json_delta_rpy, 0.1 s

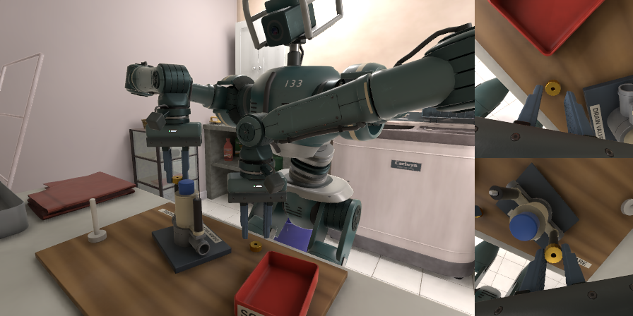R 412 -45 953, 0 0 -100, 74 -67 0, 23. L 344 127 858, -1 -1 -100, 73 -68 0, 32. Base. Camera 714 437 1125, -70 -68 -23, -70 72 0

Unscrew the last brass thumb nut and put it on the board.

{"right": {"grip": 0.00}}
